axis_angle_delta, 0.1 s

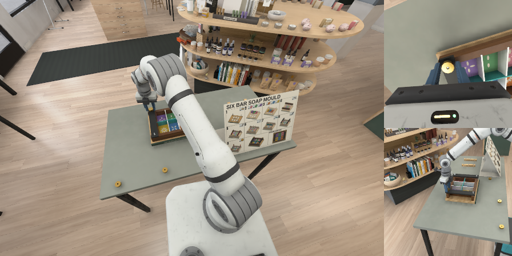R 664 277 915, 0 0 -100, -13 -99 0, 34. Base. Camera -4 137 1563, 59 -11 -80, -18 -98 0

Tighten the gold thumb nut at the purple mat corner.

position: 0.0 0.0 0.0; rotation: 0.00 0.00 1.00 31.0
base: 0.0 0.0 0.0
